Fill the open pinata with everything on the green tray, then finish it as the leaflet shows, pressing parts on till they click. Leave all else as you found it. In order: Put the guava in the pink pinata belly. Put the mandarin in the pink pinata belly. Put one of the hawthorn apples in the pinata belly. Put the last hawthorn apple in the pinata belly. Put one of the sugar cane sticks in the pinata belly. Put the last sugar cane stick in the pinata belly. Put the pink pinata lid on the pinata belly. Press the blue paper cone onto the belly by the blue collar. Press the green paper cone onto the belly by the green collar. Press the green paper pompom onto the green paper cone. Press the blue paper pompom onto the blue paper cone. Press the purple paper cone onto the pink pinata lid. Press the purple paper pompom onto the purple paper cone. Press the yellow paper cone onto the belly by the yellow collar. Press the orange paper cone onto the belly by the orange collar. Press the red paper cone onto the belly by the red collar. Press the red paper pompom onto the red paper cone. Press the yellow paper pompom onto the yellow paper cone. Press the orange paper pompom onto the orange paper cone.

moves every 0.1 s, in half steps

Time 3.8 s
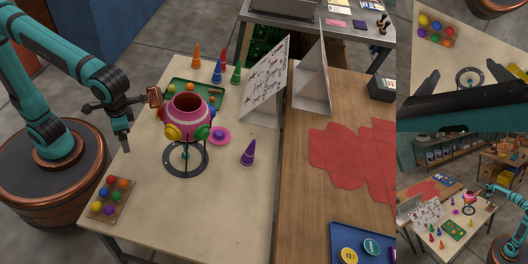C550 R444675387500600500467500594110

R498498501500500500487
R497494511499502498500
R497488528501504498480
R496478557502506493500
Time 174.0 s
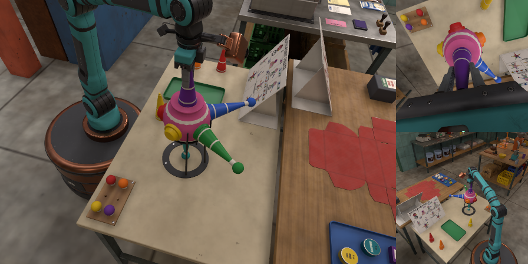C550 R497627406500600500529500596034

hold
R496498501
R496502501500500500515
hold
hold
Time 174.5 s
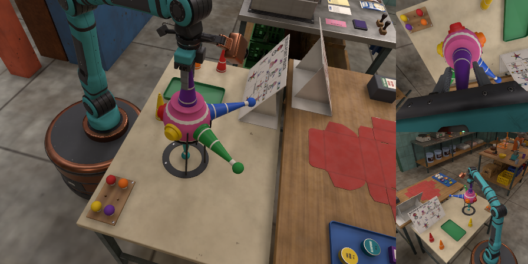C550 R497628406500600499529500596049

hold
R499494502
R499476502
R499452502
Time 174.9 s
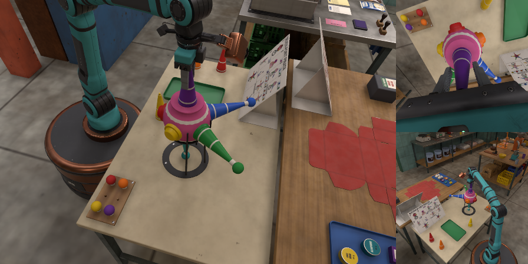C550 R497627406500600500529500596049

R496420501
R492396502
R476384502499502496500
R453390502498504492500
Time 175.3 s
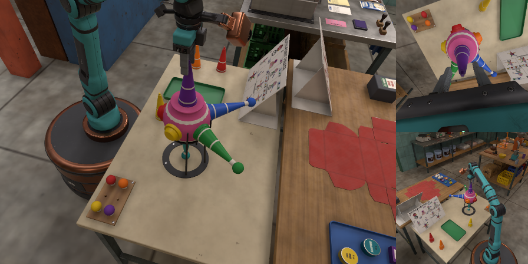C550 R496612406501600499529500596049

R418428494495508489500
R391474485494512485500
R379526471494514483500
R384562460494514483500
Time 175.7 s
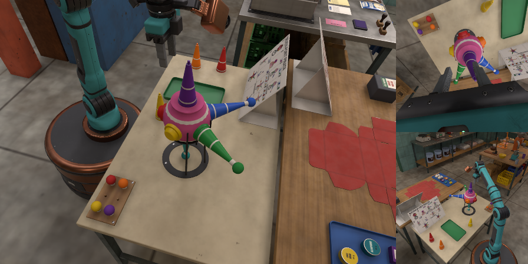C550 R481608403509600496535500594049

R399588452494514485500
R411602444493514487500
R423612441493514489500
R428616438494512491500
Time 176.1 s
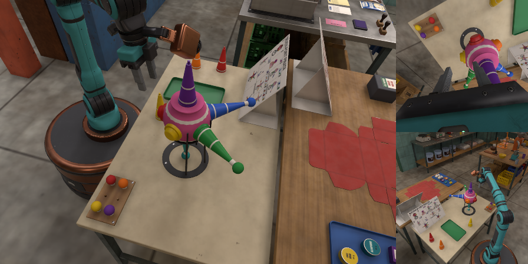C550 R467624395515599493542500591049

R434620435496512493500
R439620433496510493500
R443622432496512493500
R445622432497510495500
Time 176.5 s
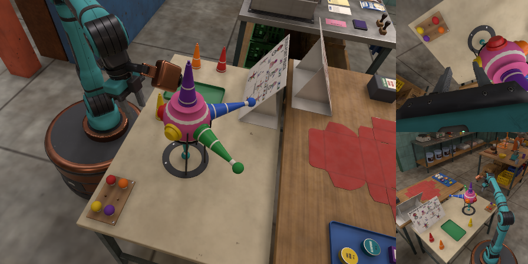C550 R458643384519598490547500588049

R447624431497510495500
R447624431497510497500
R447624431497510497500
R447622431497510495500
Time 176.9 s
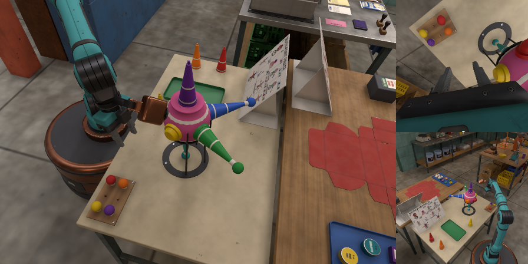C550 R451662373521597488551499586049

R447622431497510495500
R447622431497512495500
R445622432497512495500
R443620432495512495500
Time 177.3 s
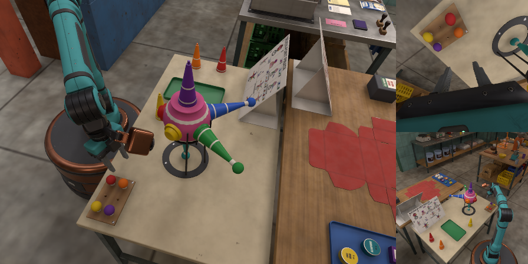C550 R443681363523596486556499583049

R441620433495512495500
R441620433494512493500
R440614435492512494500
R441606441492512494500
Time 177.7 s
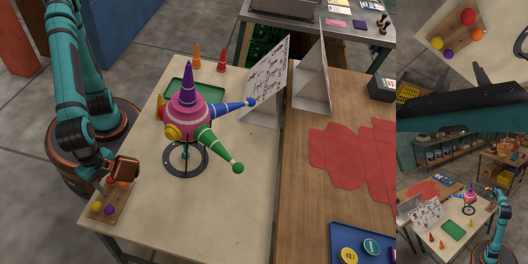C550 R434700352525595482561499579049

R449586453493510496500
R458564465495510497500
R472540480
hold
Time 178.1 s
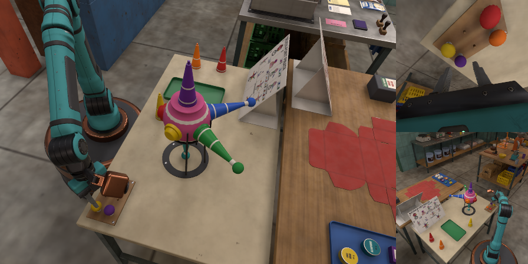C550 R428710346526594478565500576049

hold
hold
hold
R505506495
R509518487
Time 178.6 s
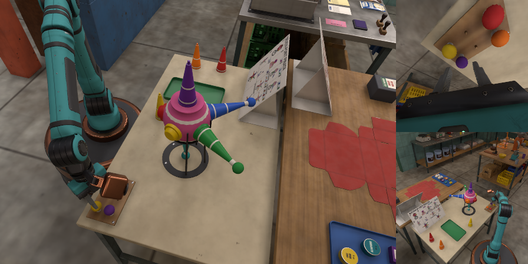C550 R428711346526594478565500576049

R516536481
R518550481500498500500
R518554483
R515550486
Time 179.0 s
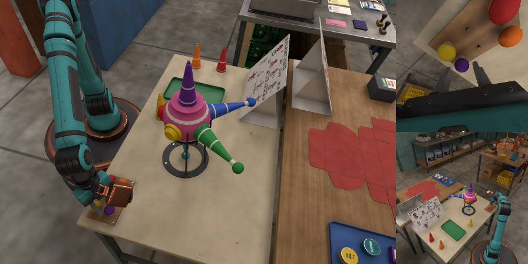C550 R431719343526594478565500576049

R510538489
R507528494
R503518497
hold
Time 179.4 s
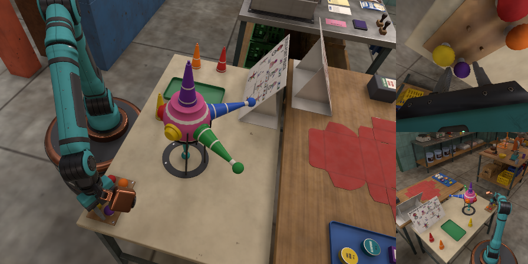C550 R433724342526594478565500576049

hold
R498498501498500501460
R498496501498500501460
R498496501500500500461
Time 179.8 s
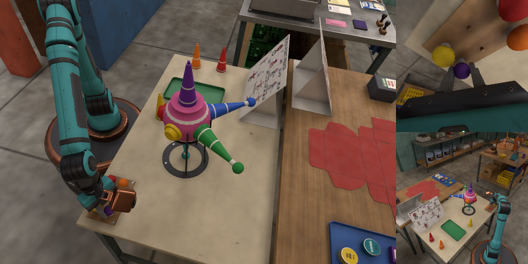C550 R433724342526594478565501576034

hold
hold
hold
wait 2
R499482502
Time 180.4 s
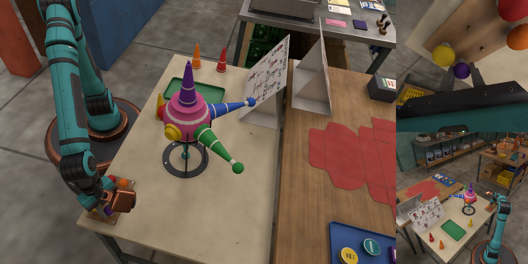C550 R433724342526594478565500576034

R499464502
R501438504
R502420506499502498500
R502418508
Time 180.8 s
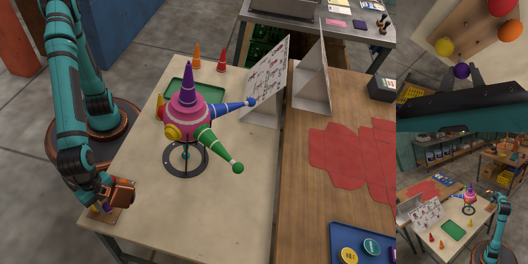C550 R433715342526594478565500576034

R504428509
R503452510500502500500
R502474506
hold
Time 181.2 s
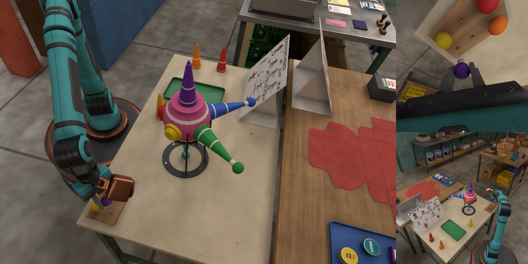C550 R433708343526594478566500575034

hold
hold
R502480508500502500500
R508460514499504498500
R518430528501508498500
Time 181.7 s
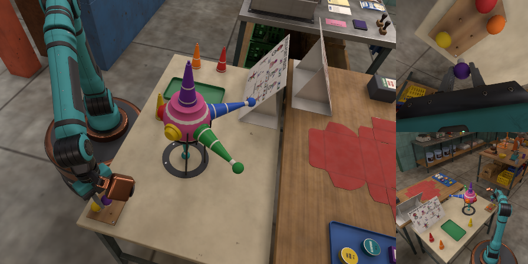C550 R434706344526594478566500575034

R529406540501512498500
R542388551503516497500
R551378555503518497500
R558372557501520498500
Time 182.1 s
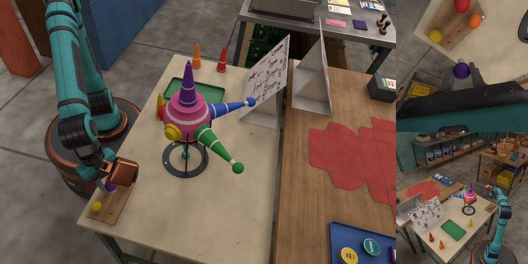C550 R440691350525594477572498570034

R563372558501520498500
R566370555501520498500
R567370553501520498500
R566368549501518498500
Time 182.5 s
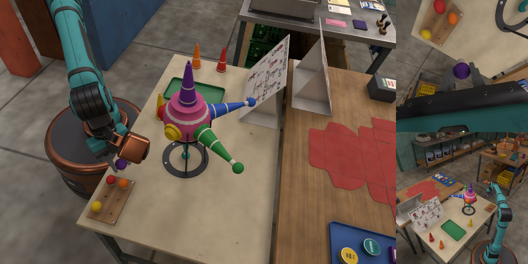C550 R450672359523594475579497561034

R566368547499518498500
R563366546499518498500
R563366546498518499500
R561364546498518501500
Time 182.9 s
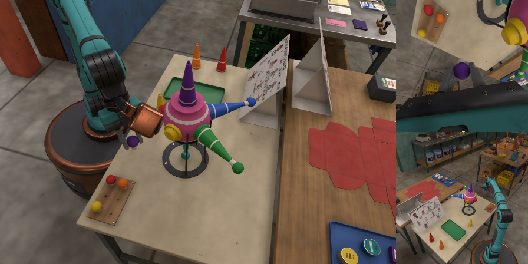C550 R460651366521594472585497553034

R560364547498518501500
R560364549498520501500
R559366551498520499500
R558368555498520499500
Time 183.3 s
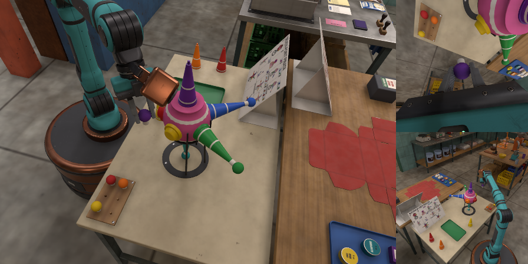C550 R470631373517593469590498544034

R557368560498522499500
R558372566498524501500
R562380571500526500500
R567392582500530500500
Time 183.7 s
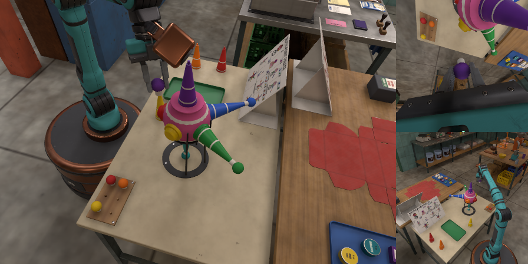C550 R479611382514593466595498533034

R569408592502532501500
R572434601502534501500
R572462601505534503500
R562486589505530503500
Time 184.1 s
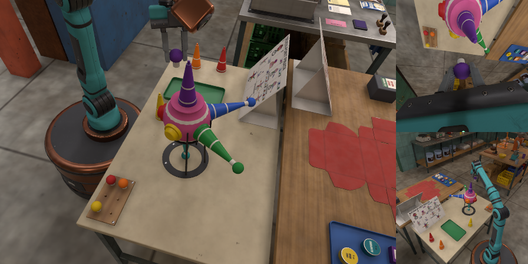C550 R489600395508593465598498518034

R547498570503522503500
R528504544502514501500
hold
hold
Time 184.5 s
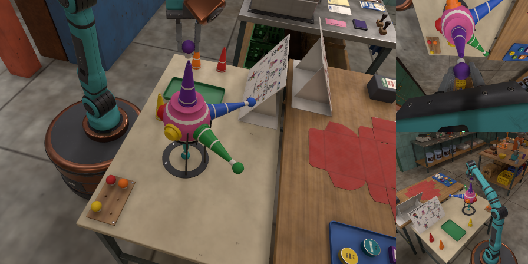C550 R497600405502594466600500505034

hold
hold
R499496498501500502500
R499498496
R501504496
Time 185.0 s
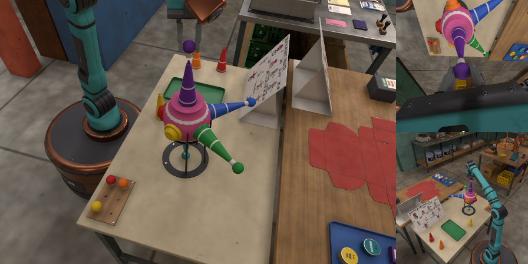C550 R497600405502594466600500505034

R499512496
R496518499
R496520501
R496520501
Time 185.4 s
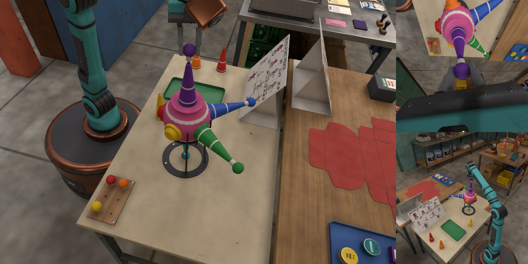C550 R497603405501594466600500505034

R497520503
R497518503
R497516503
R498510501
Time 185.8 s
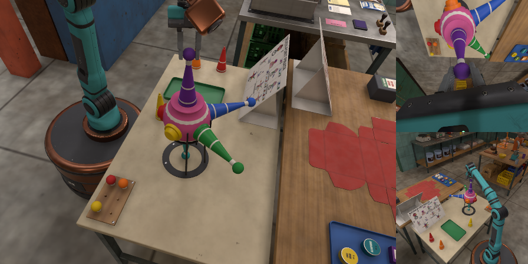C550 R497606405501594466600500505034

R498506501
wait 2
R498500501
R498496501
R498494501500500500500
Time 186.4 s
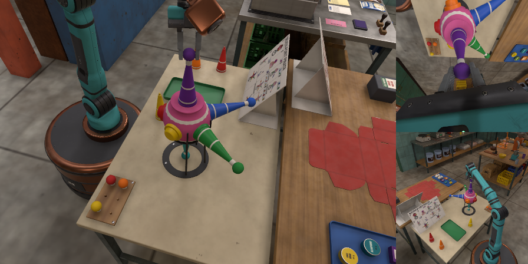C550 R497606405501594466600500505034

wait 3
R496498501
R497500503500500500515
R497500503500500500514
hold
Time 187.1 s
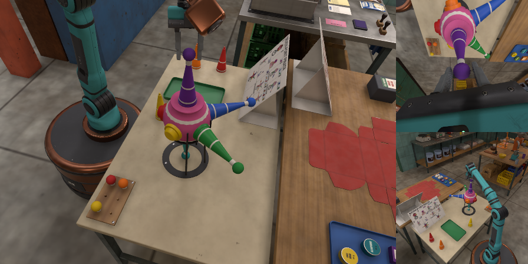C550 R497606405501594466600500505048

hold
R496494501
R496478507
R498458515
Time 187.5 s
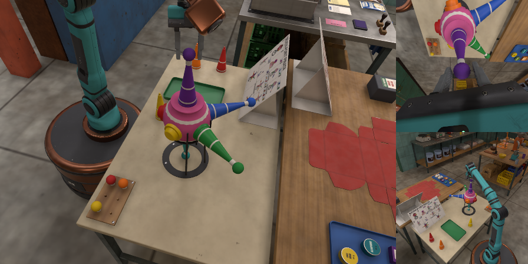C550 R497605405501594466600501505048

R496436532498502501500
R496430549496504501505
R494464574492512502500
R492512597491518504506
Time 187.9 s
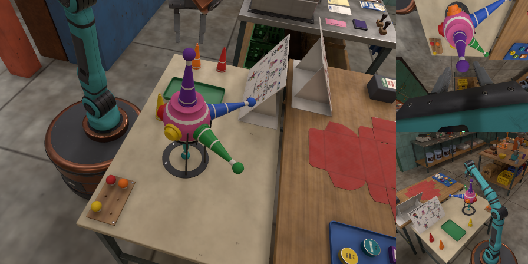C550 R497597413500593464600501502058

R486560607487522505500
R482586606487524505505
R476602599485524506500
R474610591487524505505
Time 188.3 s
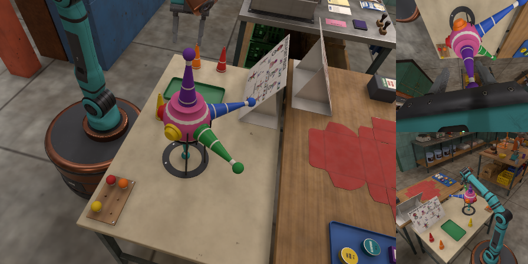C550 R495610429492590458599504489068

R473616586486524504500
R471620580486524504500
R468622576486524504500
R467624573487524505500
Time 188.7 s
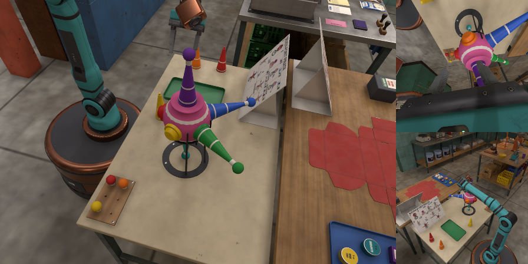C550 R491628441484586452597504476067

R469628570487524505500
R470628568487524505500
R471630565487524505500
R473630563489524507500
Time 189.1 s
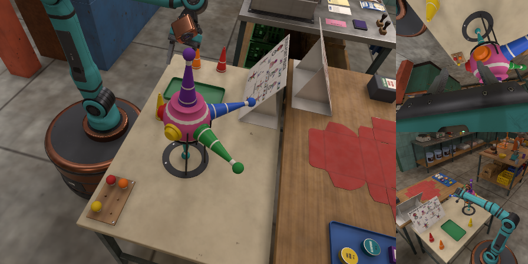C550 R487649451475582448593505463067

R475630562489524507500
R475630564489526507500
R476630566489526505500
R476630568489524505500
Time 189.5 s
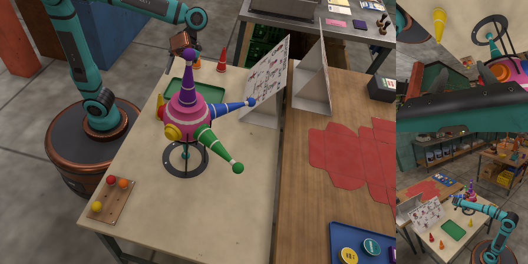C550 R483669461466578447587505451067

R475628571489524505500
R471626572488522503500
R469618570488522503500
R465608565488520503500
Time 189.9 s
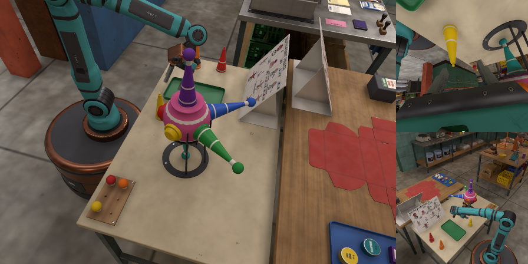C550 R479689472458573446580502440067

R468588554490516503500
R474568542492512502500
R482540525
hold
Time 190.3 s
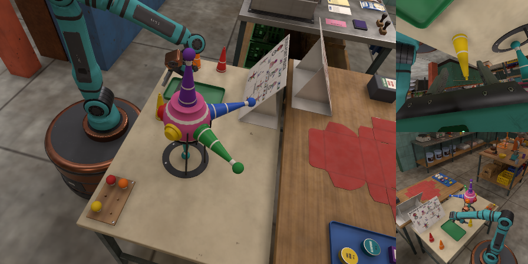C550 R476699478454570446576500436067

R495506505
hold
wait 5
R500500500
hold
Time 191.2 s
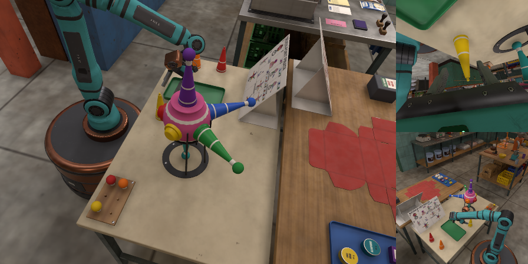C550 R476700478454570446576501435067

hold
R493508489499502498500
R486520479
R476540463
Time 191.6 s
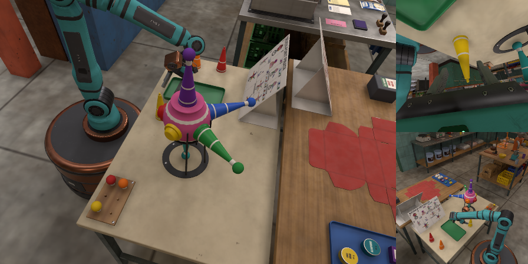C550 R475701477454571446576500435067

R467556453
R459568445
R454572442
R455566447
